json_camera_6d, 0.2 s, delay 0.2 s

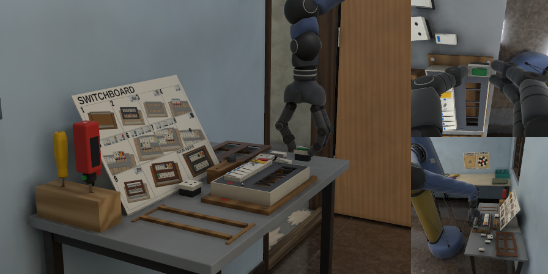R 260 23 1490, 1 97 23, 84 11 -52, 39, tips 0 -32 177, 15 30 178, -15 30 178. Camera 467, -2 -97 -23
{"arm": {"position": [0.260, 0.023, 1.490], "rotation": [0.537, -0.204, 0.819, 0.844, 0.112, -0.525], "gripper": 0.039, "thumb": [0.000, -0.032, 0.177], "index": [0.015, 0.030, 0.178], "middle": [-0.015, 0.030, 0.178]}}

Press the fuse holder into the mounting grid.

{"arm": {"position": [0.204, 0.038, 1.414], "rotation": [0.536, -0.201, 0.820, 0.844, 0.111, -0.525], "gripper": 0.024, "thumb": [0.000, -0.024, 0.175], "index": [0.015, 0.024, 0.177], "middle": [-0.015, 0.023, 0.176]}}
